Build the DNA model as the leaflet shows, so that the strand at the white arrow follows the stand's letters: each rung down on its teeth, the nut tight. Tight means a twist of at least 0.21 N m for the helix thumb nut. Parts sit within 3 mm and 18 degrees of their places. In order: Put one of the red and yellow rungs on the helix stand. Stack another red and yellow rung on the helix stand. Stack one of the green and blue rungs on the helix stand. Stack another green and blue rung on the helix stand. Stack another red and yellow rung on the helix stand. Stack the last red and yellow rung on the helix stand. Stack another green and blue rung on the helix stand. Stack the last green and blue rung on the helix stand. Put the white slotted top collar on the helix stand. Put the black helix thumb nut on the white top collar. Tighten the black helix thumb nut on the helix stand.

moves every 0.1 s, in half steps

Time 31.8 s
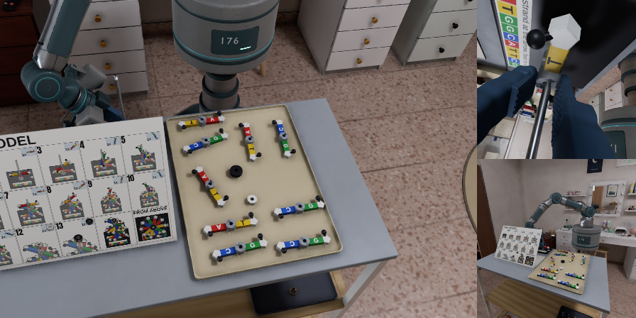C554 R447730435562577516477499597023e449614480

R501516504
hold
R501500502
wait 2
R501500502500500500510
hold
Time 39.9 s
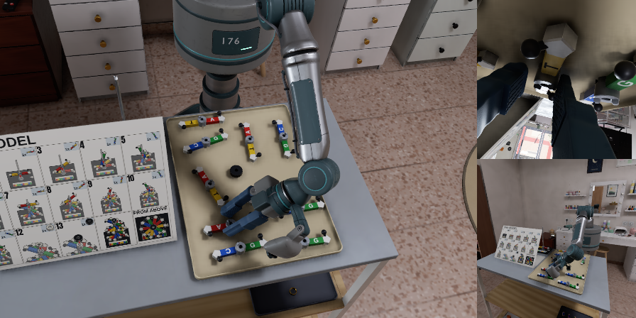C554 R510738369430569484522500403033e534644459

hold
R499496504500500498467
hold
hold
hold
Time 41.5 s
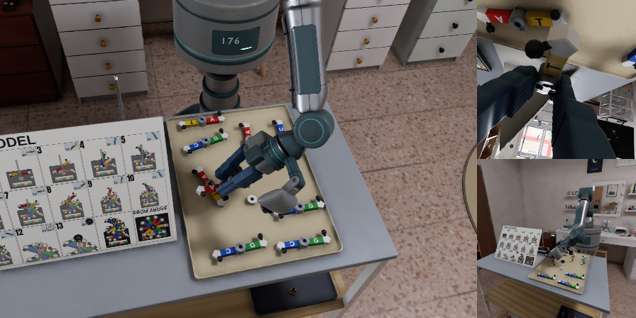C554 R504717386430569482523498403023e531608467

R449452585502500500500
R440446578502494499500
R437440573502486499500
R432434561502480501500
R430430550502476501500
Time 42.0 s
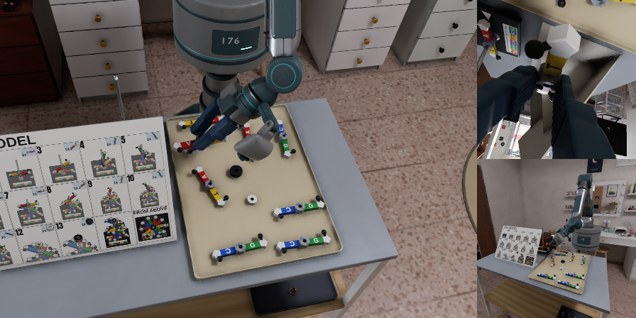C554 R489703406433570475534499406023e522583481

R426428540502474501500
R424424531502472501500
R425424526502470501500
R425424524502470501500
R424426525500472500500
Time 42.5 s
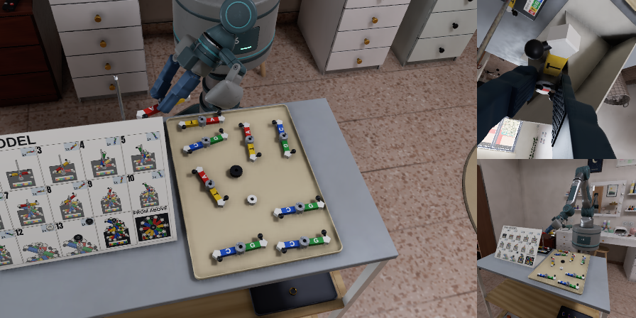C554 R469683414441570459558500419023e507564501

R421428529500472500500
R418438537500474500500
R417454543500478500500
R423474548500486500500
R434490547500492500500
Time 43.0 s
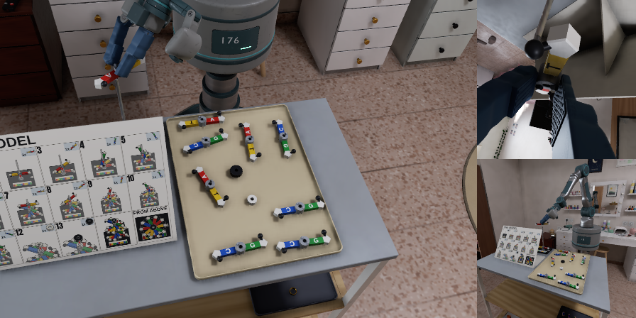C554 R447670424453570447575500433023e496555521

R454500538
R469504529
R484504519
R490502513
R495500510
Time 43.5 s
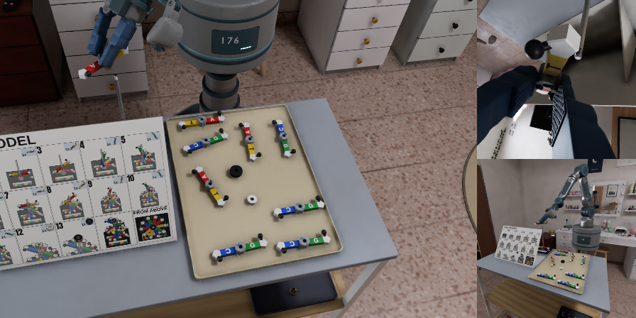C554 R438671430453570446575500434023e493554523

R495498507
hold
hold
R503498503
hold
R504498502
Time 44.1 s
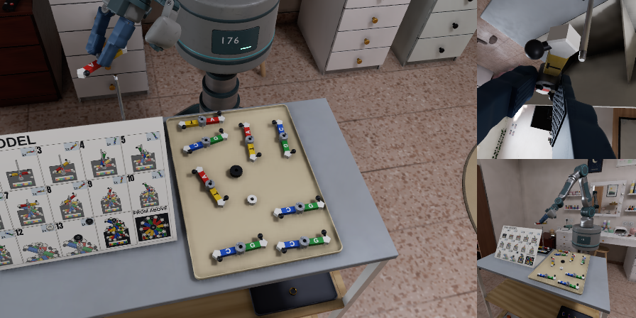C554 R438671431453570446575500434023e493554524

R516500494500498500500
R530502485
R533506483
R528510487
R516512492497498500500
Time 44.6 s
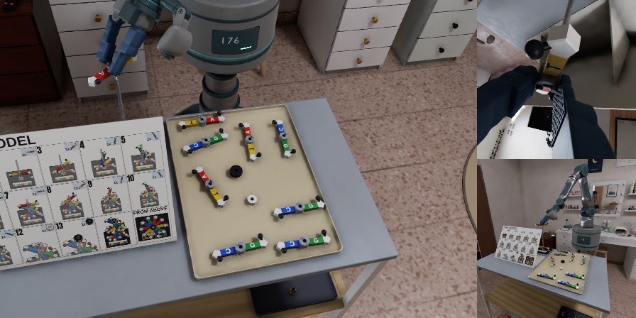C554 R444673427453570446576500435023e494555520

R507514499
R503522503
R503530503
R501548502
R501568502
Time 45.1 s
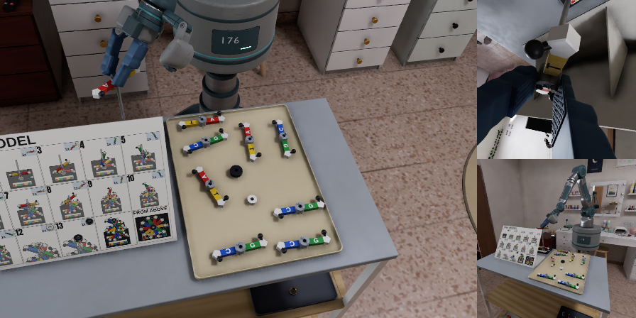C554 R444683427454570445576500435023e492558514

R501580502
R503582503
R503582503
R503584503
R503584503
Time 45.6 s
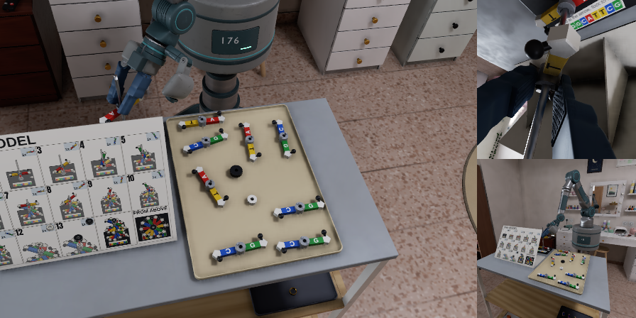C554 R444704427454570445576500435023e486571495

R503582503
R501572502
R503558503
R503542503
R501530502
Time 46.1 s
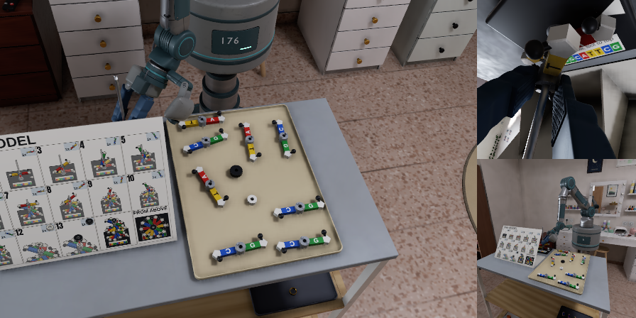C554 R444724427454570445576500435023e482585482

R501520502
R503512503
R503506503
hold
hold
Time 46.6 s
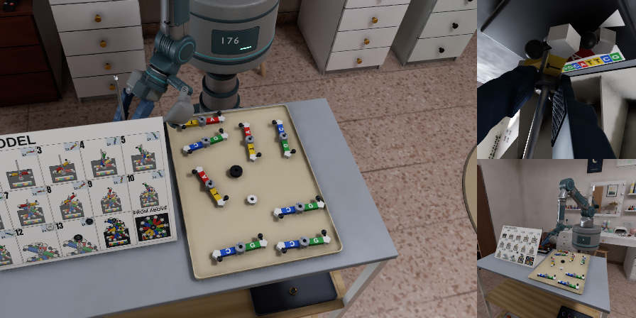C554 R444726427454569445576500435023e481588480

R503498503502500499510
hold
hold
hold
hold
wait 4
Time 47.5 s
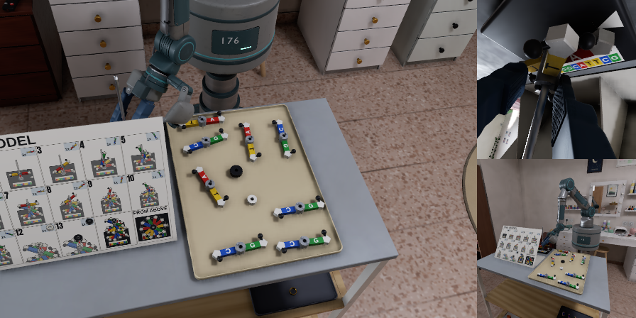C554 R445726427454570446576500435033e481588480

R503498500
hold
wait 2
R504496502
R508494501
R516484510
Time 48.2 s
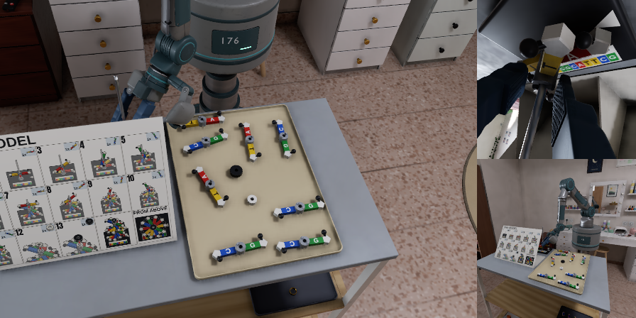C554 R445726426454570446576500435033e482588480

R521474522
R528462534
R536458543
R556454545498504501500
R573456541498508501500
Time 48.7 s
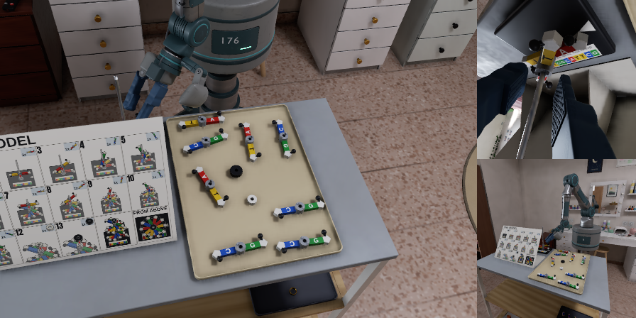C554 R454717435454570446576499435033e489578486

R589472524501514502500
R595490507503520503500
R596500495501524501500
R598502493500526500500
R599500493500526500500
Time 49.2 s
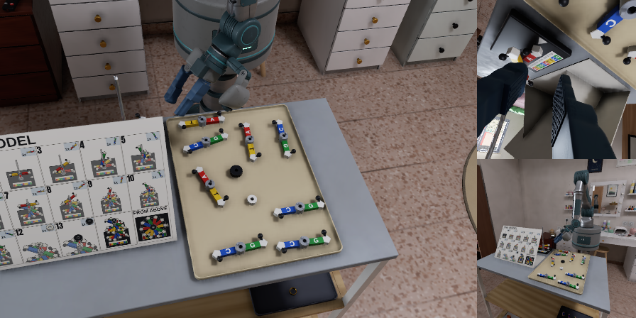C554 R479714437443570456562501422033e514576486

R599504490500526500500
R587526487498524499500
R566550484498520499500
R530554485500512500500
R502544492500506500500
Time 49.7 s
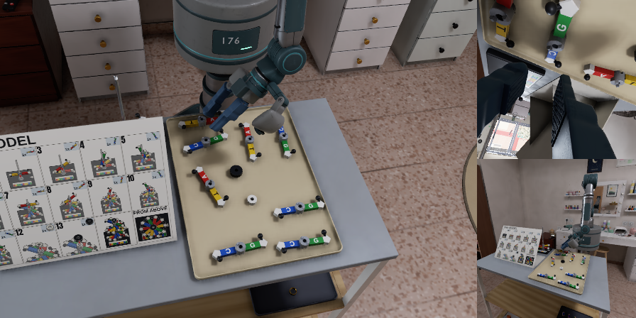C554 R499722433436569467546500411033e533587480

R490526497
R493512501
R497502501
hold
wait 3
R497498501
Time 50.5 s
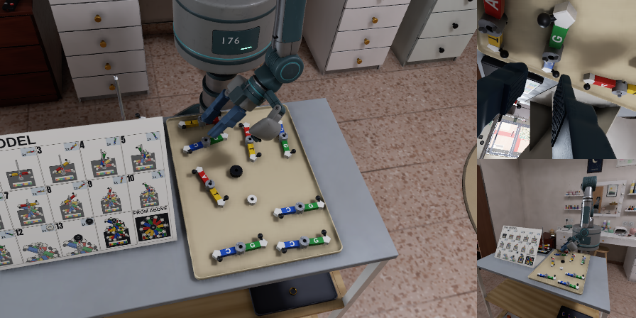C554 R498727432435569468545500411033e533591478

hold
hold
hold
R490512497
R483528493
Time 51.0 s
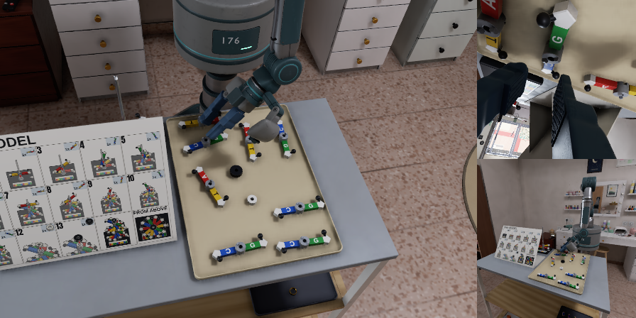C554 R497728432435569468545500411033e532592477

R480536492
R484536496
R489532499
R496524500
R499512502
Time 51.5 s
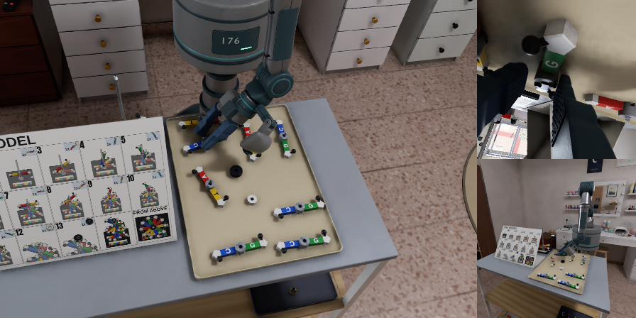C554 R494738430435569468545500411033e531600471

hold
hold
R499498502500500500467
R499498502
hold
hold
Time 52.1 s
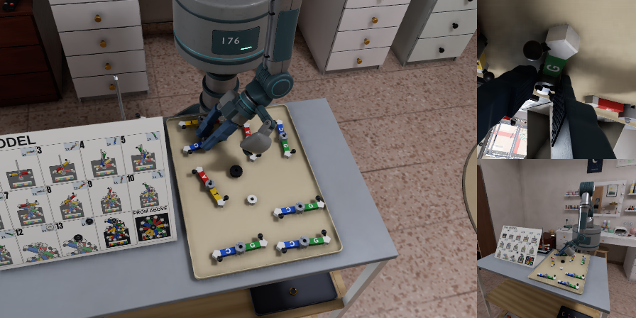C554 R494738430435569468545500411023e531600471

hold
hold
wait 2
R500480500
R500460500
R496442500498498499500
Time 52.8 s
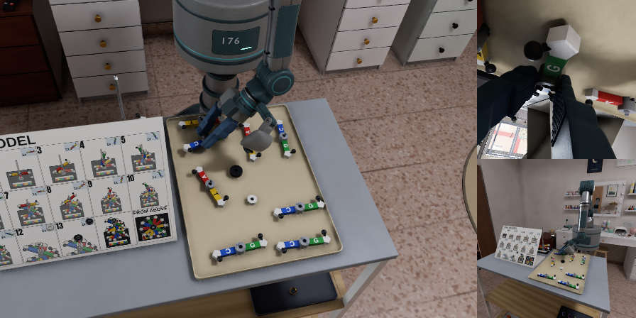C554 R494734430435569468545500411023e530597472

R489430499498494499500
R479416498500484500500
R466408500500476500500
R456410500500468500500
R451418498500464500500
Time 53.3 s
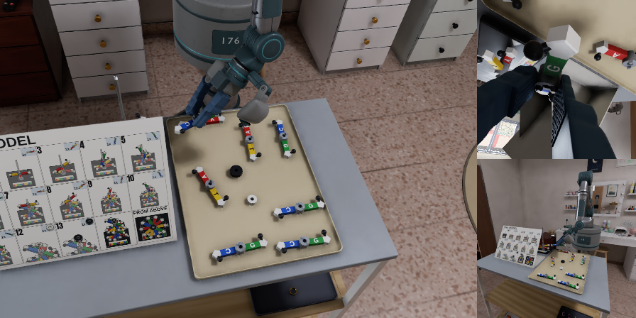C554 R487713429443569456560499420023e519577486

R451424498500464500500
R456428498500464500500
R458432500501464501500
R459434498501464502500
R463436497499466498500
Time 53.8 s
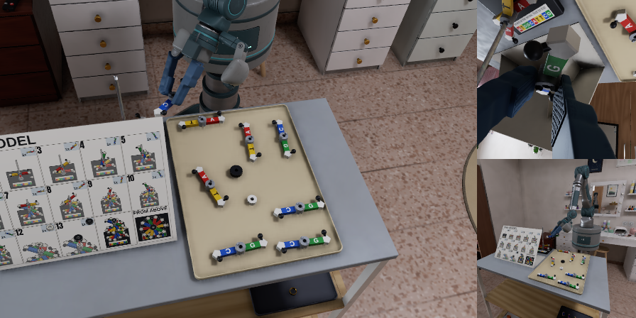C554 R475694428461570440584500446023e503562505

R468438499499468498500
R474444498497470499500
R478452500499474498500
R478458500499478498500
R477462502500480500500
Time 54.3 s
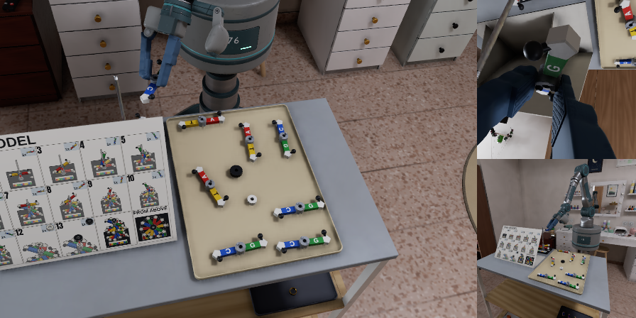C554 R467680428479570431595498469023e496555520

R473466503501482502500
R468466503501484502500
R464470503500486502500
R461470501499488504500
R457474500499488504500
